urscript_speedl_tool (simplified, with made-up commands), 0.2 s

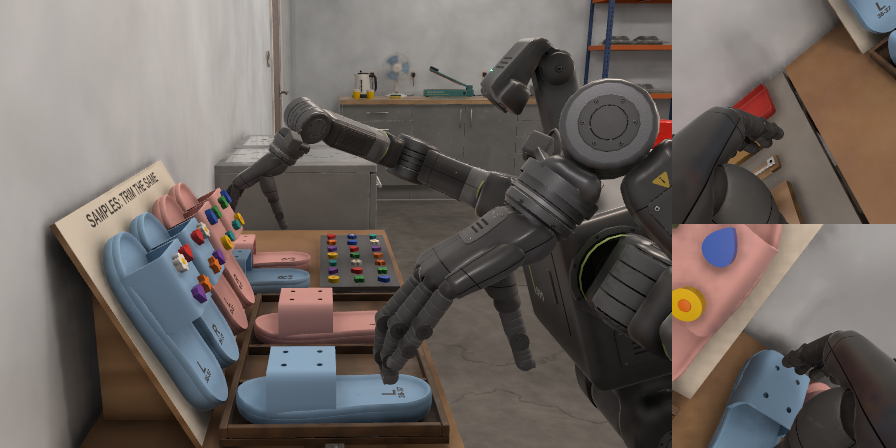R -158 301 1237, 0 100 0, -100 0 1, 95, tips 15 -9 124, 21 101 126, 4 102 125, -13 103 121, -28 102 104. L 103 247 523, 0 100 0, 100 0 2, 96, tips 15 12 123, 21 -106 124, 4 -106 125, -13 -107 122, -28 -104 102. Base. Camera 432, 0 24 97, 100 0 0

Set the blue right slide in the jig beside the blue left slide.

right: speedl(in_tool([-0.091, 0.174, 0.071, 0.00, 0.01, 0.03]), a=5)
right: rq_move(2)
right: set_thumb([0.000, 0.000, 0.000])
right: set_index([0.000, 0.000, 0.000])
right: set_middle([0.000, 0.000, 0.000])
right: set_ring([0.000, 0.000, 0.000])
right: set_little([0.000, 0.000, 0.000])
left: speedl(in_tool([0.000, 0.000, 0.000, 0.00, 0.00, 0.00]), a=5)
left: rq_move(0)
left: set_thumb([0.000, 0.000, 0.000])
left: set_index([0.000, 0.000, 0.000])
left: set_middle([0.000, 0.000, 0.000])
left: set_ring([0.000, 0.000, 0.000])
left: set_little([0.000, 0.000, 0.000])
set_base([0.000, 0.000, 0.00])
